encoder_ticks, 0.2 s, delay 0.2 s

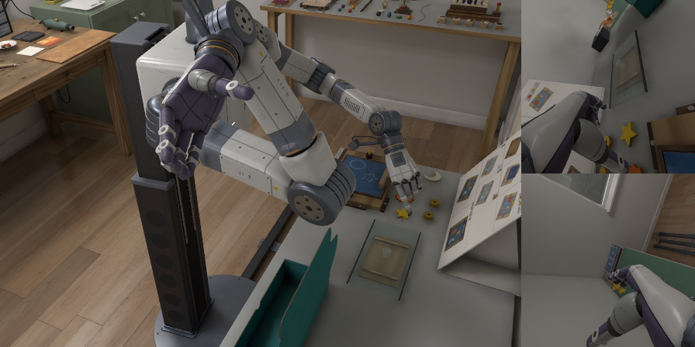R joints 80 13 14 131 108 107 -96, 301 -533 644, 66 -75 5, -62 -58 -53, 96, tips 15 -12 123, 21 106 124, 4 106 125, -13 107 122, -28 104 102. L joints 35 47 -53 102 67 -40 -41, 549 146 55, 36 -5 -93, -29 94 -16, 68, tips 15 10 124, 15 -102 124, 6 -44 74, -10 -40 66, -21 -39 59. Torso joints 718. Base. Camera 524 -985 940, -27 76 -59, 95 31 -3
2953,2195,2207,3537,3274,3263,959,96,15,-12,123,21,106,124,4,106,125,-13,107,122,-28,104,102,2441,2588,1444,3204,2815,1597,1576,68,15,10,124,15,-102,124,6,-44,74,-10,-40,66,-21,-39,59,718,0,0,2048

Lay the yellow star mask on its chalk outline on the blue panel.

2953,2195,2207,3537,3274,3263,959,96,15,-12,123,21,106,124,4,106,125,-13,107,122,-28,104,102,2464,2567,1432,3163,2855,1551,1569,37,15,-11,114,16,-77,107,6,-44,74,-10,-40,66,-21,-39,59,718,0,0,2048
